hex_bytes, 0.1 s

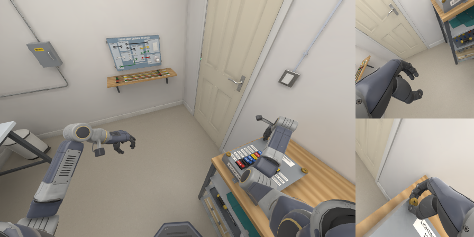R 548 590 460, 0 100 0, 69 0 73, 15, tips 15 32 124, 24 59 124, 9 64 126, -10 43 56, -22 42 51. L -262 534 340, 0 100 0, -75 0 -66, 35, tips 15 -22 125, 24 -72 125, 6 -72 125, -10 -41 66, -21 -39 59. Base. Head -3 43. Camera 672, 0 68 73, 100 0 0

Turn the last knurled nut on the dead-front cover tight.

8008008007FE8018EFFFF800800800800800800800800800800800800800800800800800800800800800A2E800800800800800800800800800800800800800800800800800800800800
